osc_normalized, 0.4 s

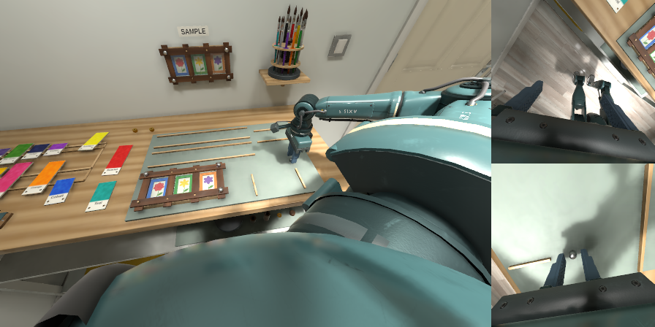R 317 -477 893, 0 -1 -100, 86 -51 0, 30. L 332 251 1129, 0 0 -100, 0 -100 0, 110. Base. Head -40 48. Camera 90 -51 1349, 51 -43 -74, -64 -77 0

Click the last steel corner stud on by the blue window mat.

[0.001, 0.000, -0.016, 0.000, 0.000, 0.000, 0.46, 0.000, 0.000, 0.000, 0.000, 0.000, 0.000, -1.00, 0.000, 0.000, 0.000, 0.000, 0.000]
